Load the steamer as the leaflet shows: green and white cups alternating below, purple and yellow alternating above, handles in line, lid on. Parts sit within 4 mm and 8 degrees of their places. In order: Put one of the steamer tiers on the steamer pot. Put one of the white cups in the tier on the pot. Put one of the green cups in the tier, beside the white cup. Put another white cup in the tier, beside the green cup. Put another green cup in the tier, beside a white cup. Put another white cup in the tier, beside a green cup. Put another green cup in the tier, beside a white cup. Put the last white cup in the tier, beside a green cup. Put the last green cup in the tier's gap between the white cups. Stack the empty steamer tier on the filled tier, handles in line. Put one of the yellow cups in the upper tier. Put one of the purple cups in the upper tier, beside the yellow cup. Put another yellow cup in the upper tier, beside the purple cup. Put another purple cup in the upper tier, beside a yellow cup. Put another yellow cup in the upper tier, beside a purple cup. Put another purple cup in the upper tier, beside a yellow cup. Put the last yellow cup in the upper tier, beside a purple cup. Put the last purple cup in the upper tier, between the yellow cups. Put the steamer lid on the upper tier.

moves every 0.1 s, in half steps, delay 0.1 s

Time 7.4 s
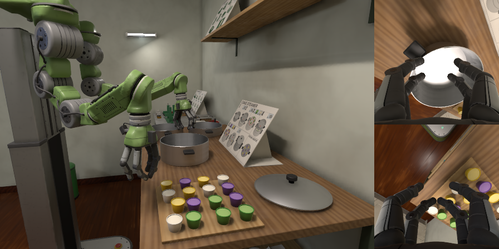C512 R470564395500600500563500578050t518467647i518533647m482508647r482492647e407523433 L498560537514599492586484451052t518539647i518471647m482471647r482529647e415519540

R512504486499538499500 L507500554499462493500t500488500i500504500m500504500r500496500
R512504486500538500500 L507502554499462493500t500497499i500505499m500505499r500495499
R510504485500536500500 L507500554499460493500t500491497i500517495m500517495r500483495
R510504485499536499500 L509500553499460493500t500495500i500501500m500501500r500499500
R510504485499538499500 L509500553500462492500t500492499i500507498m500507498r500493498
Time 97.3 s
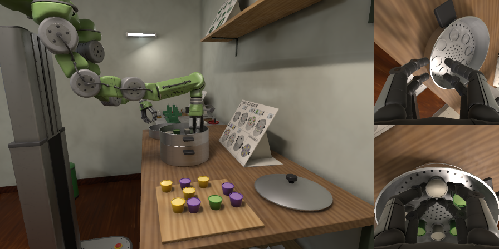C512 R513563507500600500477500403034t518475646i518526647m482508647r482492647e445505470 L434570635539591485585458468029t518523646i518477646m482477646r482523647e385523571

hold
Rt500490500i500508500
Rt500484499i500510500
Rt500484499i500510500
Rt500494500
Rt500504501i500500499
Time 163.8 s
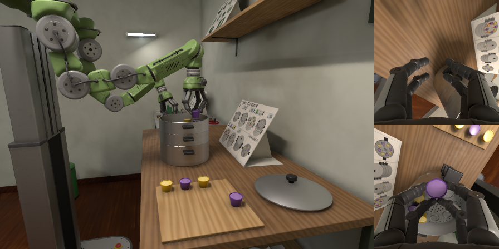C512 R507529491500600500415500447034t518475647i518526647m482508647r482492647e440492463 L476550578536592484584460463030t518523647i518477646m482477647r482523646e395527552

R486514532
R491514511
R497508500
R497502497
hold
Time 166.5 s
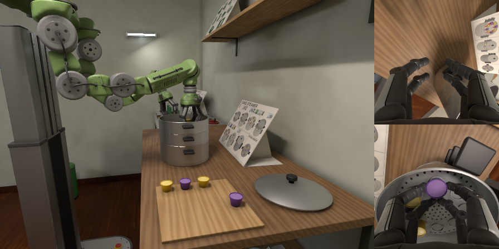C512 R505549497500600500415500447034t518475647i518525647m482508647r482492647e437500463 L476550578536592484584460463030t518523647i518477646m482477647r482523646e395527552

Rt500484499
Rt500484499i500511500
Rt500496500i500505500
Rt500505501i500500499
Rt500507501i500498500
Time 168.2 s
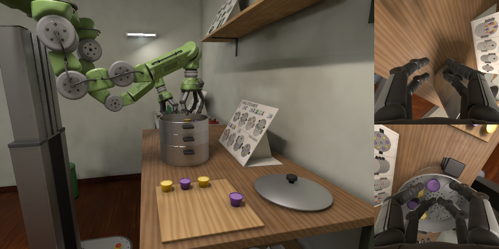C512 R507530486498600503416500446050t518467646i518533647m482508647r482492647e438489457 L476550578536592483584460463030t518523647i518477646m482477647r482523646e395527552

R514532393504498504500
R513550397504496504500
R511558401503496503500
R511564407504496502500
R511568410504498502500
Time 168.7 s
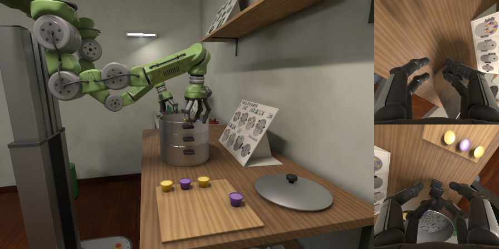C512 R510541459495600507417500444050t518467646i518533647m482508647r482492647e438495446 L476550578536592483584460463030t518523647i518477646m482477647r482523646e395527552

R509572414506498503500
R509576420503498503500
R508584427503496503500
R507588438
R504580458501498499500
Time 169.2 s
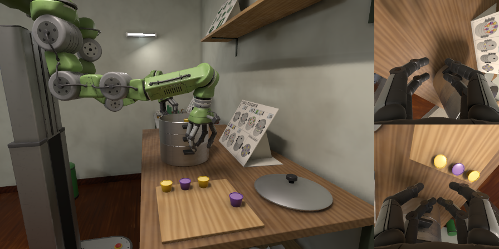C512 R513561438491599511419499441050t518467646i518533647m482508647r482492647e442503437 L476550577536592484584460463030t518523647i518477646m482477647r482523646e395527552

R501566477
R499544490
R499522499
R499508501
hold
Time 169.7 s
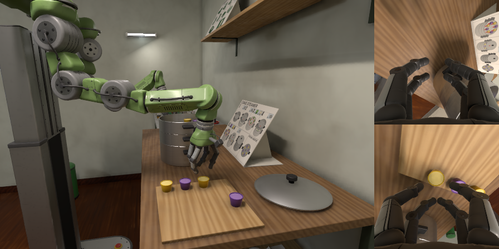C512 R514574433491599511419500441050t518467646i518533647m482508647r482492647e442508436 L476550577536592484584460463030t518523647i518477646m482477647r482523646e395527552

hold
hold
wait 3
R497496503
hold
R497498500
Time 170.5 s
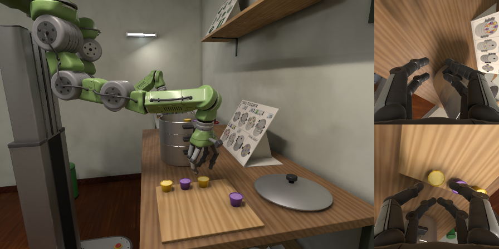C512 R514574434492599511419500441050t518467646i518533647m482508647r482492647e442508436 L476550578536592484584460463030t518523647i518477646m482477647r482523646e395527552

hold
R497502500
R497520500
R499538501
R499542501
R497538500
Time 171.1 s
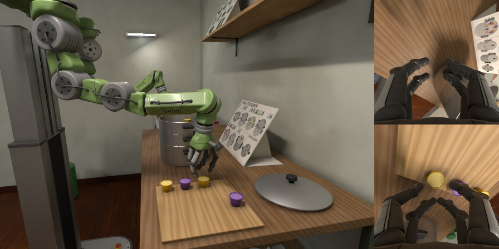C512 R514580434491599511419500441050t518467646i518533647m482508647r482492647e443510436 L476550578536592484584460463030t518523647i518477646m482477647r482523646e395527552

R497526500
R499514499
R499506499
hold
hold
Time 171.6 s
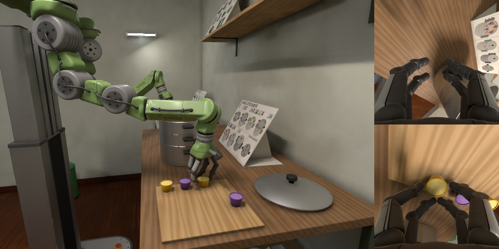C512 R514585434491599511419500441050t518467646i518533647m482508647r482492647e443511436 L476550577536592484584460463030t518523647i518477646m482477647r482523646e395527552

hold
Rt500508500i500491500
hold
hold
Rt500503500
R497498500500502500500t500505500i500495499
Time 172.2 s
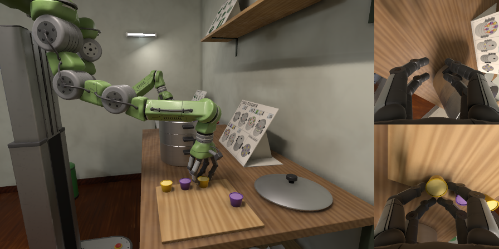C512 R514585434492599511419500441037t518474647i518527647m482508647r482492647e443512436 L476550577536592484584460463030t518523647i518477646m482477647r482523646e395527552

Rt500506500i500493498
Rt500507499i500491497
Rt500508498i500489497
Rt500508497i500488497
Rt500509496i500487497
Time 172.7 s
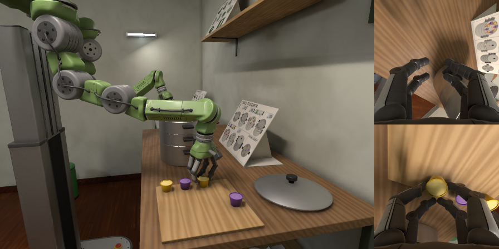C512 R514585434492599511419500442035t518475647i518526647m482508647r482492647e443512436 L476550578536592484584460463030t518523647i518477646m482477647r482523646e395527552

hold
hold
R497468503
R497434506
R495406510500510500500
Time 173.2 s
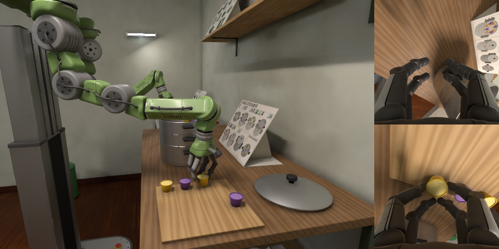C512 R514579434492599511419500442035t518475646i518526647m482508647r482492647e442510436 L476550577536592484584460463030t518523647i518477646m482477647r482523646e395527552

R491394517500520500500
R487388527500530500500
R483392538500534503500
R479398550500538503500
R477404563501538501500
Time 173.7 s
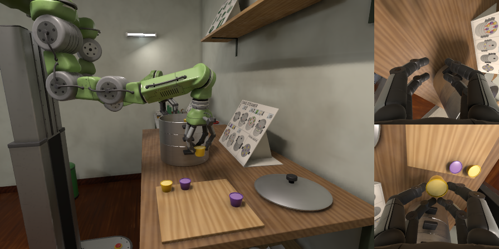C512 R511552442496599513407501464035t518475646i518526647m482508647r482492647e437502439 L476550577536592484584460463030t518523647i518477646m482477647r482523646e395527552

R473414573501538501500
R469426584500538503500
R465438594500538503500e478474532 Le501502501
R463448598501538501500
R462458602501538501500
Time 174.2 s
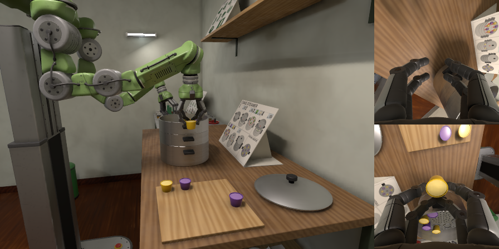C512 R503534465500599514400501498035t518475646i518526647m482508647r482492647e431497447 L476550578536592484584460463030t518523647i518477646m482477647r482523646e395527552

R460464604501538501500
R462472605501536501500
R463482601501530501500
R468500585500518500500
R476514562
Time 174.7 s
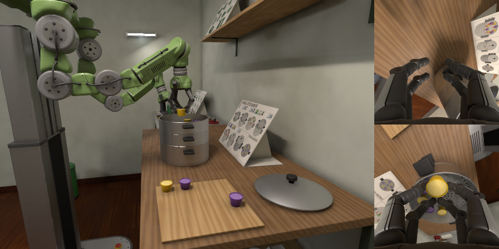C512 R495529491504599513403501526035t518475646i518526647m482508647r482492647e427499456 L476550578536592484584460463030t518523647i518477646m482477647r482523646e395527552

R485520534
R494518511
R497510500
R497502497501500501500
hold
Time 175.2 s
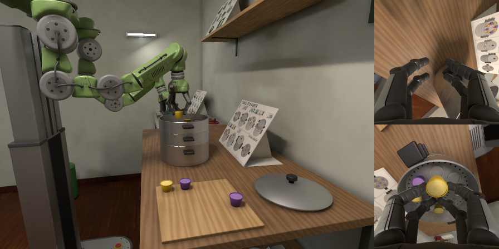C512 R493532496504599513403500526035t518475646i518526647m482508647r482492647e427502458 L476550578536592484584460463030t518523647i518477646m482477647r482523646e395527552

hold
R500518497e496506496 Le501502501
R502540496501502499500e492516494
R499554496
R499554496
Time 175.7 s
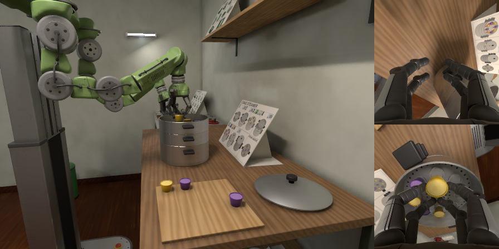C512 R493539495504599513404500527035t518475646i518526647m482508647r482492647e426505457 L476550578536592483584460463030t518523647i518477646m482477647r482523646e395528552

R499548499
R499536499
R499522499
R496514498
hold
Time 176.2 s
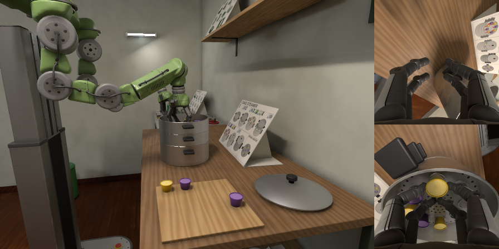C512 R494548495504599514404500527035t518476646i518526647m482508647r482492647e424511456 L476550578536592484584460463030t518523647i518477646m482477647r482523646e395528552

hold
R499498499
hold
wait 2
R500498497
R499500496
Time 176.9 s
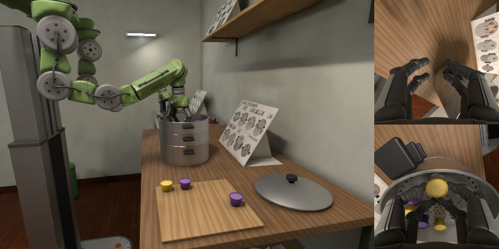C512 R494548495504599514404500527035t518476646i518526647m482508647r482492647e424511456 L476550578536592484584460463030t518523647i518477646m482477647r482523646e395528552

hold
hold
hold
Rt500489500i500508500
Rt500484500i500510500
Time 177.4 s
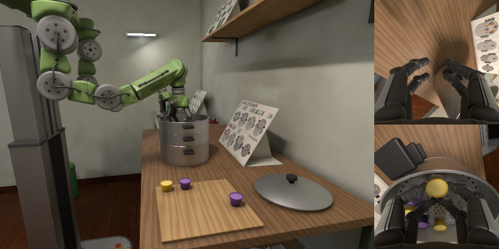C512 R493549495504599514404500527037t518474646i518527647m482508647r482492647e424511456 L476550578536592484584460463030t518523647i518477646m482477647r482523646e395528552

Rt500483499i500510500
R499498499t500495500i500505500
Rt500505501i500499500
Rt500508501
hold
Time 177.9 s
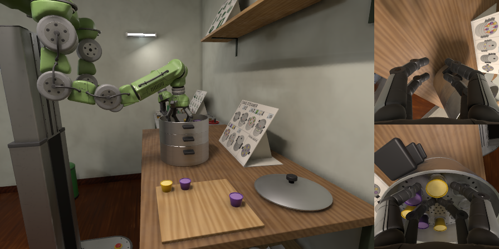C512 R494549495504599514404500527053t518465647i518534647m482508647r482492647e424511456 L476550578536592484584460463030t518523647i518477646m482477647r482523646e395528552

hold
Ri500499500
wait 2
R499470496
R502440493500504500500
R509412480501514499500
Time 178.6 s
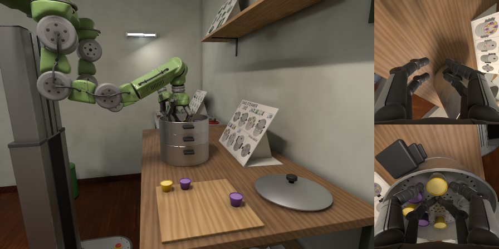C512 R494543494504599514404500528050t518467647i518533647m482508647r482492647e425508456 L476550578536592484584460463030t518523647i518477646m482477647r482523646e395528552

R517402462501526499500e510472499 Le497492497
R529416437503538500500
R543448415503546500500
R552488398503552500500
R555516390501554499500
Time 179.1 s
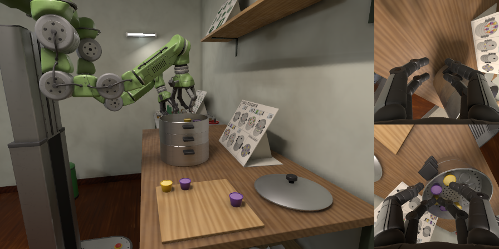C512 R503526477510599514419500559050t518467647i518533647m482508647r482492647e431502451 L476550578536592483584460463030t518523647i518477646m482477647r482523646e395527552

R555538390503554497500
R552550392502554496500
R551560397502556496500
R549564401500556494500
R548568402500554494500
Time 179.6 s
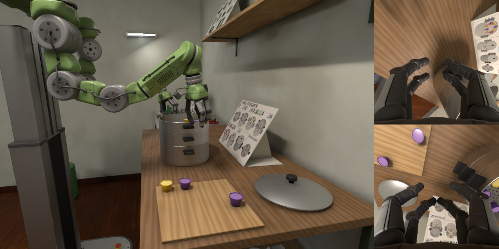C512 R517540449518598509458499591050t518467647i518533647m482508647r482492647e438514443 L476550578536592484584460463030t518523647i518477646m482477647r482523646e394527552

R548568402500554494500
R549566404500556494500
R551566402499556493500
R551568402499556493500
R549568404499554493500
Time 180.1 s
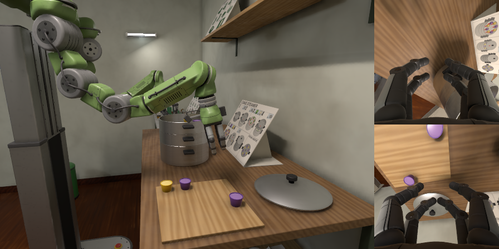C512 R529556426522597500501500600050t518467647i518533647m482508647r482492647e442520436 L476550577536592484584460463030t518523647i518477646m482477647r482523646e394527551

R548566408497544494500
R546560412497532494500
R537548429497518494500
R527536447499508496500
R516522468
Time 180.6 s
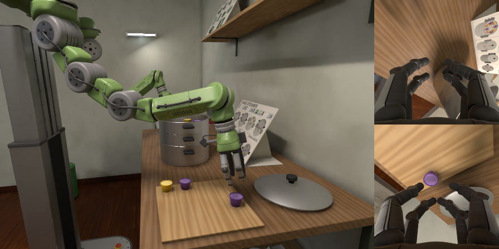C512 R542572402523597492531500595050t518467647i518533647m482508647r482492647e452515426 L476550577536592484584460463030t518523647i518477646m482477647r482523646e394527551

R509510483
R502504496
R497500500
hold
hold
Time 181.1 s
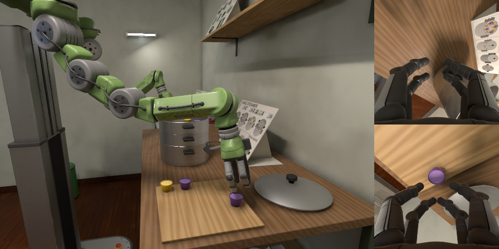C512 R543574400524597492531500595050t518467647i518533647m482508647r482492647e453514425 L476550577536592484584460463030t518523647i518477646m482477647r482523646e394527551

hold
hold
R497498503
R498498504
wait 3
R497518500
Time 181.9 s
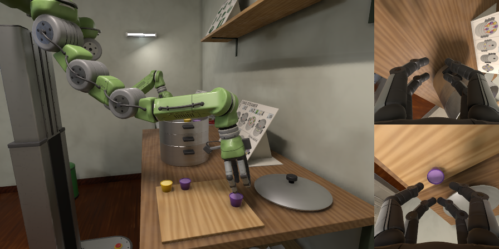C512 R543574400524597492531500595050t518467647i518533647m482508647r482492647e453514425 L476550577536592484584460463030t518523647i518477646m482477647r482523646e394527551

R497538500
R497544500
R497536500
R499524501
R496514501
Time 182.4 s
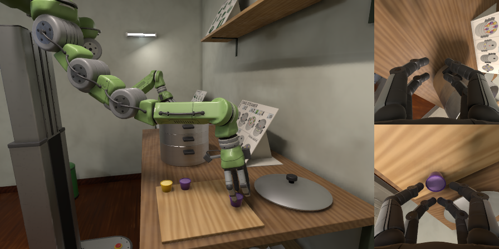C512 R543583400524597492531500595050t518467647i518533647m482508647r482492647e454514425 L476550577536592484584460463030t518523647i518477646m482477647r482523646e394527551

R499504501
hold
hold
hold
Rt500508500i500491500
hold
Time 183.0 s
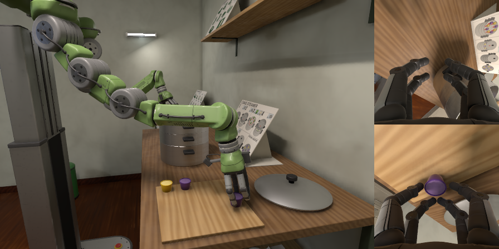C512 R543585400524597492531500595046t518469647i518531647m482508647r482492647e454514425 L476550577536592484584460463030t518523647i518477646m482477647r482523646e394527551

hold
Rt500503500
Rt500505500i500495499
Rt500506499i500493498
Rt500507498i500491497
Rt500508498i500490497
Rt500508497i500489497
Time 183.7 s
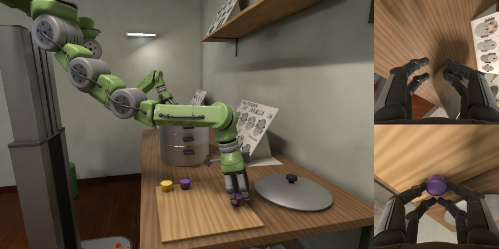C512 R543585400524597492531500595035t518475647i518526647m482508647r482492647e454514425 L476550577536592484584460463030t518523647i518477646m482477647r482523646e394527551

Ri500487497
hold
hold
R493468507
R485438517500498500500
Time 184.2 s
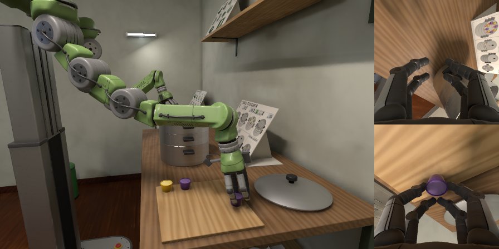C512 R543584400524597492531500595035t518475647i518526647m482508647r482492647e453515426 L476550577536592484584460463030t518523647i518477646m482477647r482523646e394527551

R474414539500494500500
R460404560500488500500
R450404581500480500500
R444414592501474501500
R439424599500472503500
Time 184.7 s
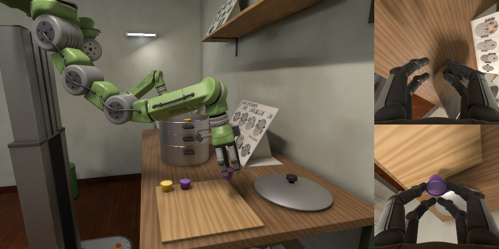C512 R535562414526596494520500598035t518475647i518526647m482508647r482492647e443521433 L476550577536592484584460463030t518523647i518477646m482477647r482523646e394527551

R436430602500472503500
R435436603501472501500
R435438606501472501500
R433440607500470503500
R433442607500470503500
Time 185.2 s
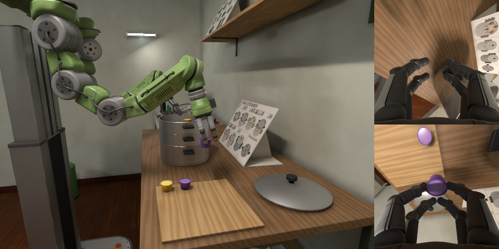C512 R519545441527596501496501600035t518475647i518526647m482508647r482492647e433522442 L476550577536592484584460463030t518523647i518477646m482477647r482523646e395527552

R433444607503472503500
R433446607503472503500
R433448607501470501500
R432450609500470503500
R431454610500472503500
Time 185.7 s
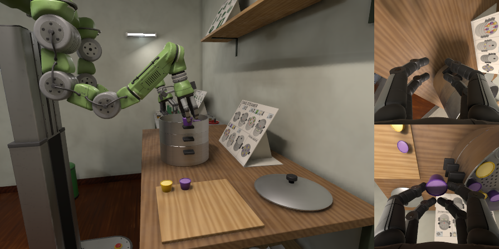C512 R504532466526596507473501596035t518475647i518526647m482508647r482492647e426517449 L476550578536592484584460463030t518523647i518477646m482477647r482523646e395527552

R429460611501472501500
R431476610501476501500
R434492604501480501500
R450516581
R468534550
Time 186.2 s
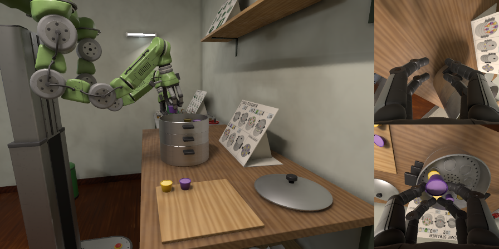C512 R486525497523597512451501587035t518475647i518526647m482508647r482492647e418511458 L476550578536592484584460463030t518523647i518477646m482477647r482523646e395527552

R484534524
R493522507
R496510498
hold
hold
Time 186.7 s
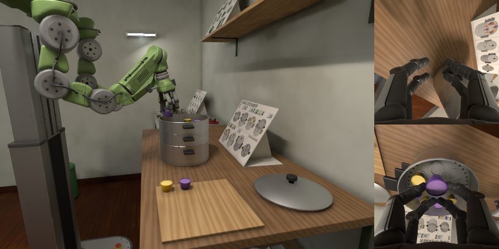C512 R483531502523597513451500587035t518475647i518526647m482508647r482492647e417516458 L476550578536592484584460463030t518523647i518477646m482477647r482523646e395527552

hold
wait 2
Re478464485
R499500496
hold
hold
